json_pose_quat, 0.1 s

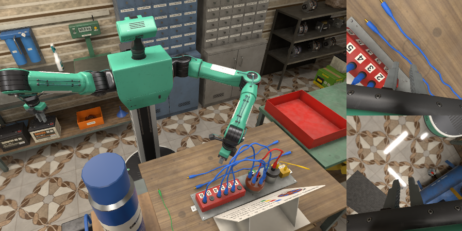R -38 -618 239, 1 0 -100, 50 87 1, 17. L 579 261 158, -13 -11 -99, -64 77 0, 22. Base. Camera 1214 -220 1128, -72 25 -65, 35 93 -3
{"right": {"position": [-0.038, -0.618, 0.239], "rotation": [0.002, 0.259, 0.966, 0.002], "gripper": 0.017}, "left": {"position": [0.579, 0.261, 0.158], "rotation": [0.078, 0.337, -0.938, 0.029], "gripper": 0.022}, "base": [0.000, 0.000, 0.000]}

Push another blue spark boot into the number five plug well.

{"left": {"position": [0.568, 0.244, 0.144], "rotation": [0.142, 0.421, -0.893, 0.069]}}
